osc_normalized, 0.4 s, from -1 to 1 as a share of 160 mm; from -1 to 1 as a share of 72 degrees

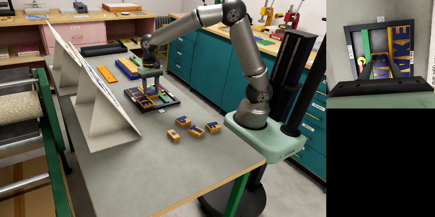R 445 -290 41, 0 15 -99, 100 -1 0, 50. Base. Camera 892 556 556, -44 -72 -54, -87 50 5

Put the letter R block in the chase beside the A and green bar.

[-0.005, 0.000, -0.007, 0.000, 0.000, 0.000, -0.18, 0.000, 0.000, 0.000]
